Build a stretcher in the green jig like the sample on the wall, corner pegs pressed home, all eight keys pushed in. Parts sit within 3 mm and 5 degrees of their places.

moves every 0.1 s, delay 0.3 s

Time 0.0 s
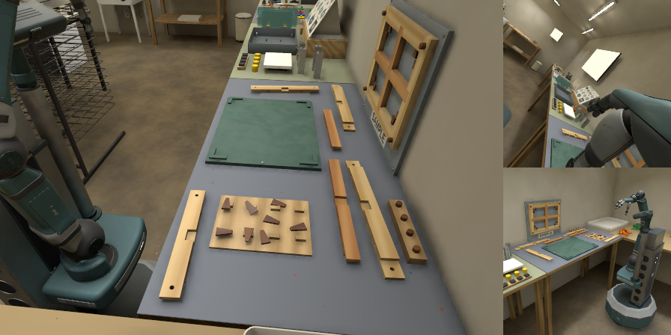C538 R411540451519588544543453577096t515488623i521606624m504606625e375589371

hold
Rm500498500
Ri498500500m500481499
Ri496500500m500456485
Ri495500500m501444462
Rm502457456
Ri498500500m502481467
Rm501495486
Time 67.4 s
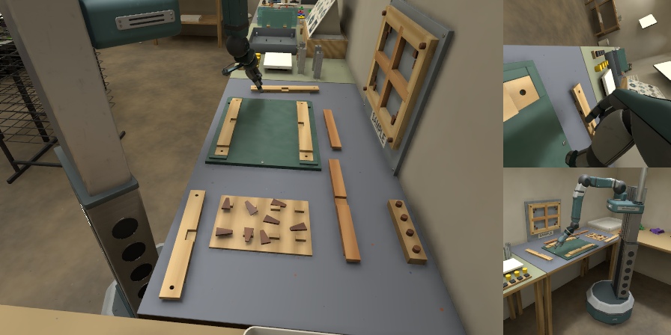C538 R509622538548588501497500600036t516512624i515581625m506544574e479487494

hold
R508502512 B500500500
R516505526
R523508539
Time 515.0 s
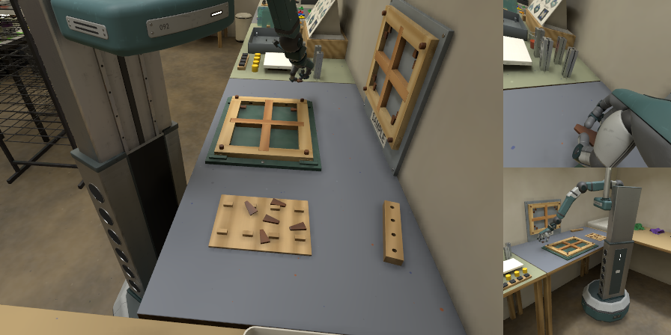C538 R547621546484595526586501550004t518532607i519559609m507545562e500501472

B466501466
R499500500 B455502455
B446503447
R500500500 B440503442
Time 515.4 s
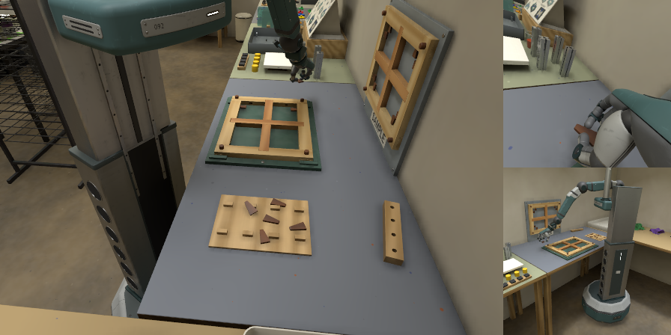C538 R548621545485595527588501547004t518532607i519559609m507545562e497501473

B436503439
Rt499504498i501492496 B434504436
B434504435
R501500499 B437504438
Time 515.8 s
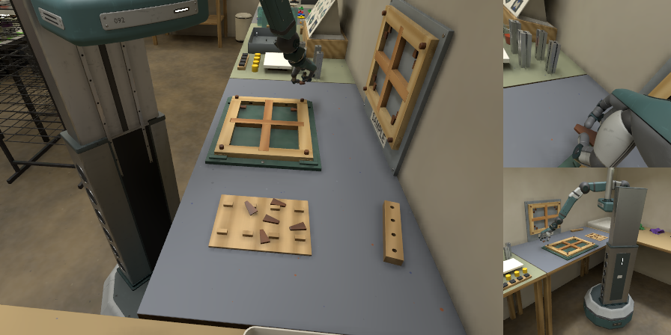C538 R550621540490595529595501532004t518532607i519559609m507545562e487501478

B442503444
B449503451
B458502460
B468501469
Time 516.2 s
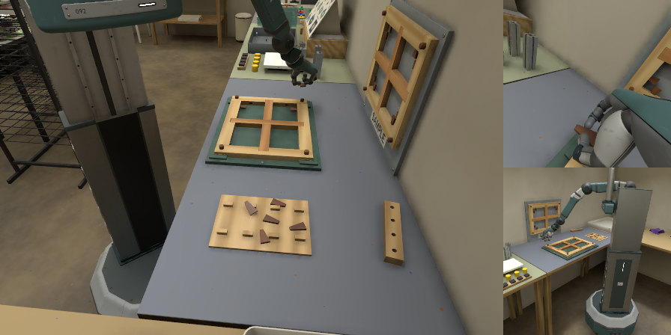C538 R550621534496595530599501513004t517532607i518558608m507545562e477501485

R500500500 B480501482
R500500500500499500500 B492501492
R500500500
hold
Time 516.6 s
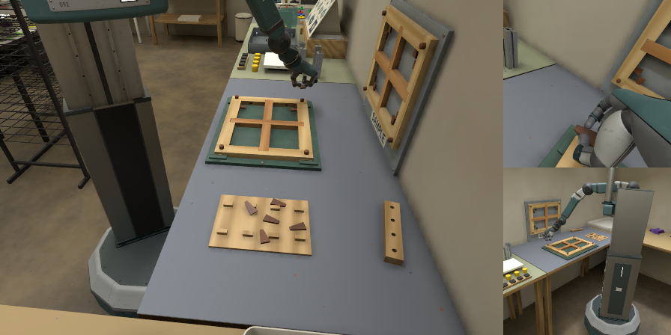C538 R550621531499595530600500503004t517532607i518558608m507545562e473501489

hold
hold
R500509499 B500500500
R501518496500501500500
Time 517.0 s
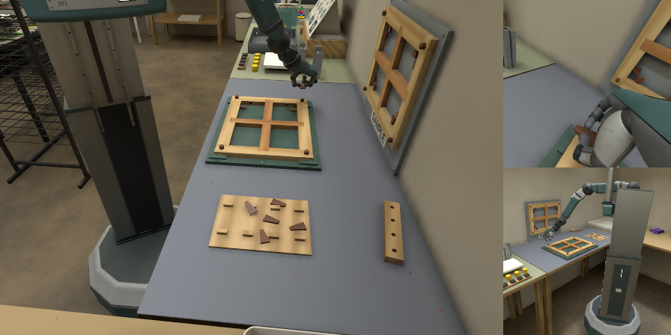C538 R550621531499595530600500502004t517532607i518558608m507545562e473501490

R502520496
R502516497501501499500
R501509498
R500503499
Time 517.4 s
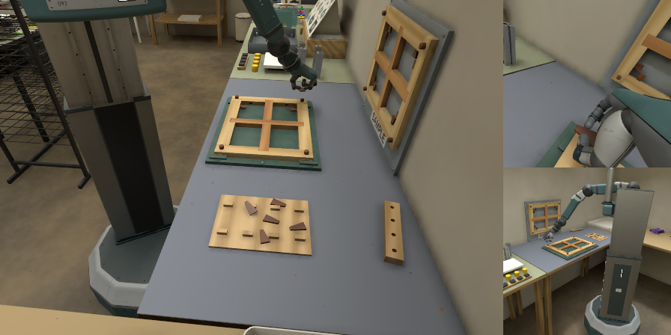C538 R550626530499595530600501502004t517532607i518558608m507545562e472508489

hold
hold
R500502500
R500504500499499501500
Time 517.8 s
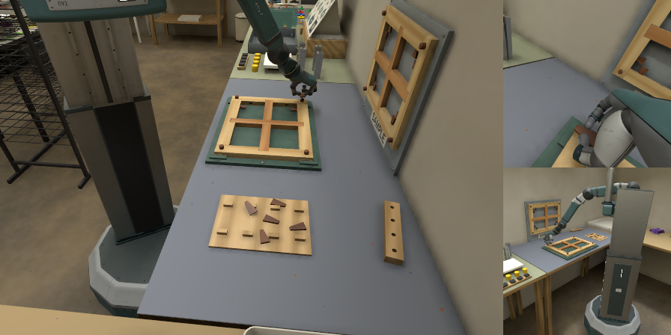C538 R551629529500595531600500501004t517532607i518558608m507545562e472511489

R500506499
R500505500
hold
R500500500
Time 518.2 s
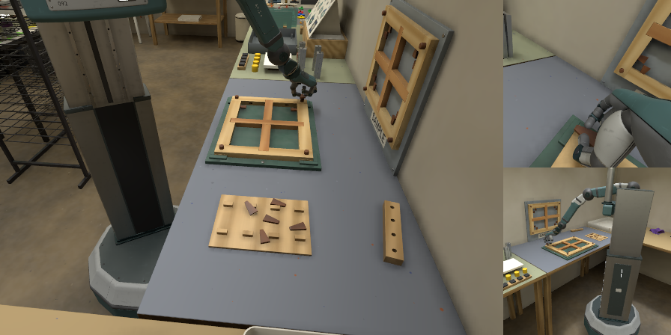C538 R551631529499595530600501502004t517532607i518558608m507545562e472513488

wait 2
Rt500503499i501496498
Rt501500500i500499500
Rt500498500i500502500
Rt500495500i499505500
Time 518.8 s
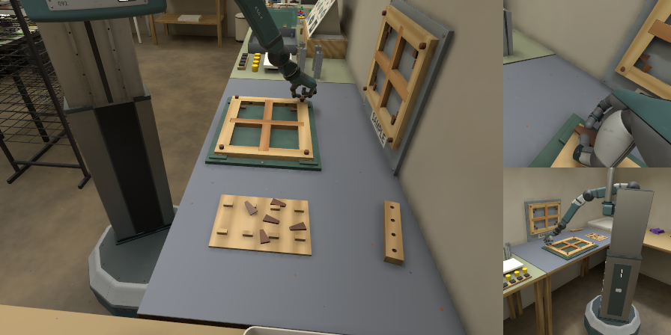C538 R551631529499595530600501502004t517532607i518558608m507545562e472513488

Rt499491500i499511500m500499503
Rt500495499i499509499m500499507
Rt500498499m500498507
Rm500499507
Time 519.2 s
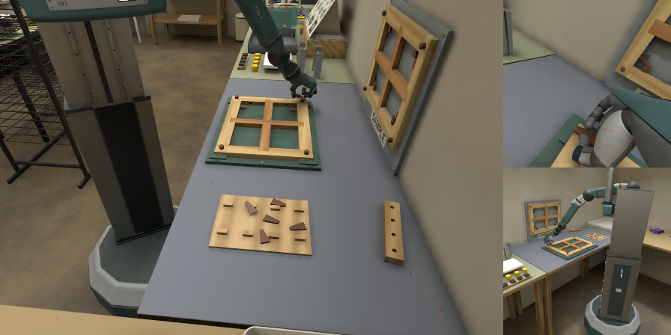C538 R551631529499595530600501502009t517529607i518561608m507545563e472513488

R499497500m500500505
R498491500m500501504
R499486500
R499485500
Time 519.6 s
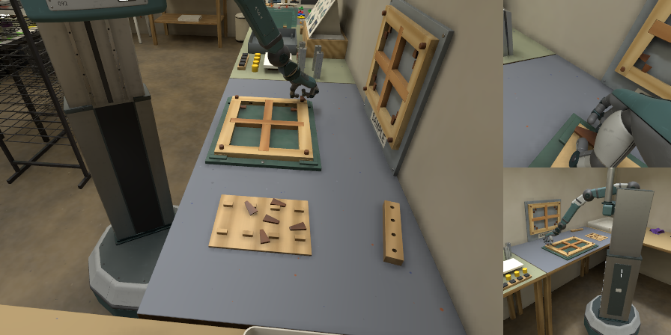C538 R551631529499595530600501502016t517525607i517569607m507543571e472513488

R500488500
R500494500
hold
hold
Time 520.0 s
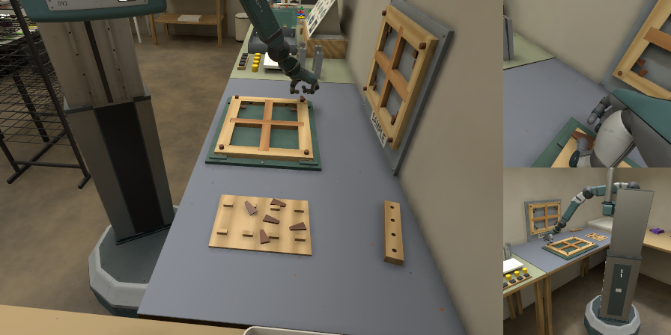C538 R550626529499595530600501502016t517525607i517569607m507544574e473506489

hold
Rt500498504i499504506
Rt501488513i498515515
Rt500475517i498528516
Rt498467512i499531509
Rt499475505
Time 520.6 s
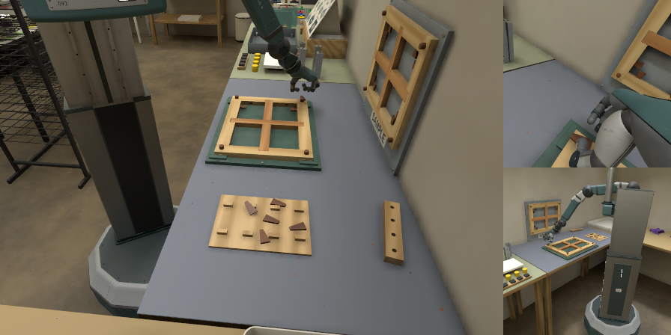C538 R550625529499595530600501502018t517524609i516571611m507544574e473506489

Rt498487500i501509499
Rt499495499
hold
R499500499501501500500t499508501i500495502
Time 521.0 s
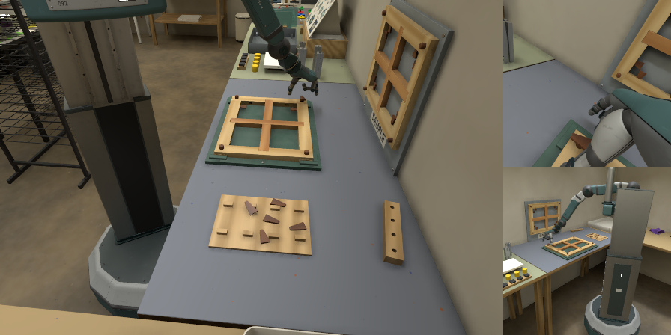C538 R550625529499595530600501502068t516491624i515605624m507544574e473506489

R499504498503503500500t500512501i500489502
R499507496505506499500t500513501i500489501
R499509496505505499500t500510500i500488500
R499509498i500490500
Rt500503498i500488500
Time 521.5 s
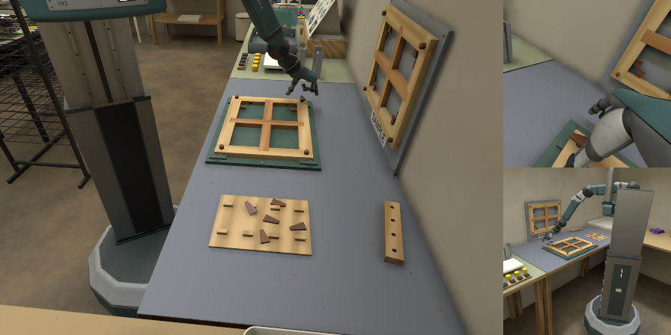C538 R550626529500595533600500498060t515496624i515598626m507544574e473507489

R499502500t500509499i500488500
Rt500512500i500489500
Rt500512500i500488500
Rt500510500i500489500
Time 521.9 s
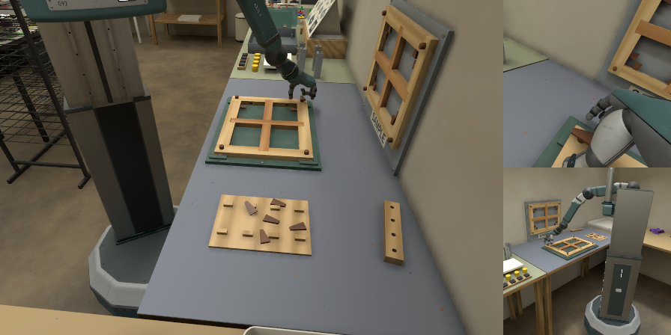C538 R550629529502593536600500495044t515505624i515584626m507544574e472510488

Rt500509500i500495500
Rt500509500i500496500
Rt500501500i500495499
Rt500503500i500498500
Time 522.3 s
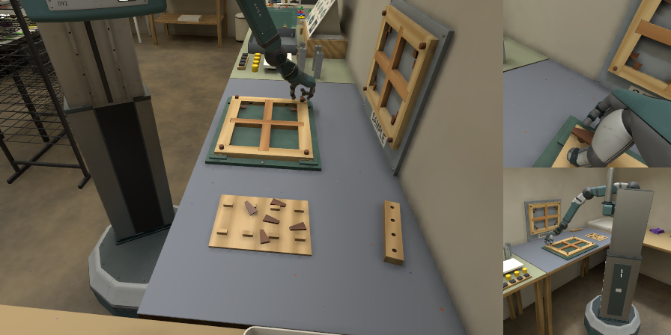C538 R550629529502593536600500495023t515519624i516570626m507544574e472510488

Rt499500500i500498500
Rt500504500i500497500
Rt500505500i500495500
Rt500505500i500495500
